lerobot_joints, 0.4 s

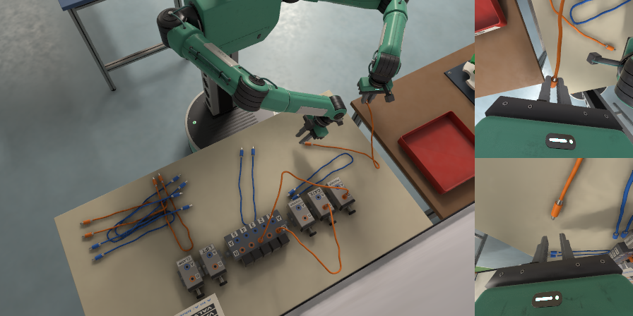R joints 94 -13 -122 68 -76 93 -6, 544 62 56, -8 -52 -85, 99 -14 -1, 24. L joints 84 56 -79 104 -92 97 23, 577 314 204, -1 0 -100, -41 -91 0, 13. Torso joints 654. Base. Camera 1055 -495 1389, -38 19 -91, 46 89 -1
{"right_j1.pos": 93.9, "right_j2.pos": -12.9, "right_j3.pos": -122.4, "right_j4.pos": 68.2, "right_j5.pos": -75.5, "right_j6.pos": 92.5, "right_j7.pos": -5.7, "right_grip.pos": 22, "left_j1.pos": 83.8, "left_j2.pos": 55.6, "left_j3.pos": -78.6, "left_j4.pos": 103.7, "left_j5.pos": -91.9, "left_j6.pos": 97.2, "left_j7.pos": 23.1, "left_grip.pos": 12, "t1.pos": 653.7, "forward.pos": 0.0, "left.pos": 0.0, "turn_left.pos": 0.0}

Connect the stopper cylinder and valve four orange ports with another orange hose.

{"right_j1.pos": 93.9, "right_j2.pos": -12.9, "right_j3.pos": -122.4, "right_j4.pos": 68.3, "right_j5.pos": -75.5, "right_j6.pos": 92.5, "right_j7.pos": -5.7, "right_grip.pos": 22, "left_j1.pos": 83.8, "left_j2.pos": 55.0, "left_j3.pos": -78.6, "left_j4.pos": 103.9, "left_j5.pos": -91.9, "left_j6.pos": 97.3, "left_j7.pos": 23.9, "left_grip.pos": 0, "t1.pos": 653.7, "forward.pos": 0.1, "left.pos": 7.5, "turn_left.pos": 0.0}
